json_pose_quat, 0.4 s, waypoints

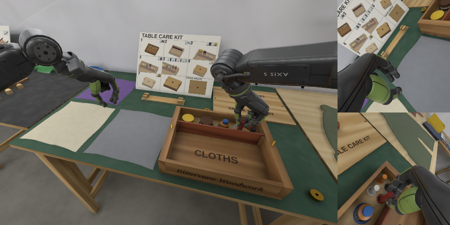R 512 -144 84, 0 -1 -100, 17 -99 1, 6, tips 15 35 124, 24 58 126, 6 54 125, -10 41 59, -21 40 53. L 464 318 129, 0 0 -100, -90 43 0, 18, tips 14 -31 124, 24 -64 126, 6 -63 125, -10 -40 66, -21 -40 59. Base. Camera 105 21 414, 76 17 -63, 22 -97 0
{"right": {"position": [0.512, -0.144, 0.084], "rotation": [0.003, 0.997, 0.083, -0.001], "gripper": 0.006, "thumb": [0.015, 0.035, 0.124], "index": [0.024, 0.058, 0.126], "middle": [0.006, 0.054, 0.125], "ring": [-0.010, 0.041, 0.059], "little": [-0.021, 0.040, 0.053]}, "left": {"position": [0.464, 0.318, 0.129], "rotation": [0.001, 0.534, -0.846, -0.001], "gripper": 0.018, "thumb": [0.014, -0.031, 0.124], "index": [0.024, -0.064, 0.126], "middle": [0.006, -0.063, 0.125], "ring": [-0.010, -0.040, 0.066], "little": [-0.021, -0.040, 0.059]}, "base": [0.000, 0.000, 0.000]}

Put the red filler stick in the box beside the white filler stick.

{"right": {"position": [0.513, -0.147, 0.082], "gripper": 0.000, "thumb": [0.016, 0.042, 0.122], "index": [0.023, 0.053, 0.124], "middle": [0.006, 0.052, 0.124], "ring": [-0.011, 0.041, 0.059], "little": [-0.020, 0.039, 0.054]}, "left": {"gripper": 0.017, "thumb": [0.015, -0.031, 0.124], "middle": [0.006, -0.062, 0.125], "ring": [-0.010, -0.039, 0.065]}}
